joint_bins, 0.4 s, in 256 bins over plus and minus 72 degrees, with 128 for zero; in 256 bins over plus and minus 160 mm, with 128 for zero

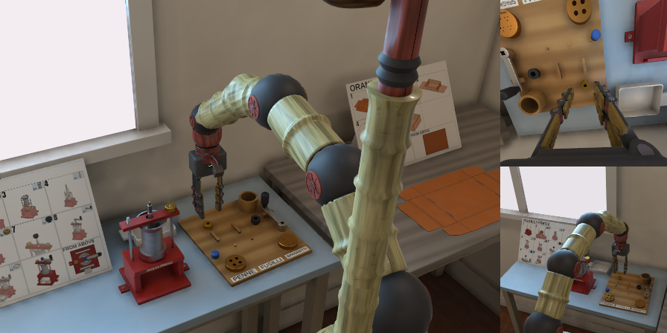R joints 16 50 21 56 -1 54 1, 754 -209 86, -2 0 -100, 29 96 -1, 42. Torso joints 272. Camera -304 641 1118, 61 -57 -55, -67 -74 3

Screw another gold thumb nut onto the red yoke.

128 131 128 127 129 126 119 82 128
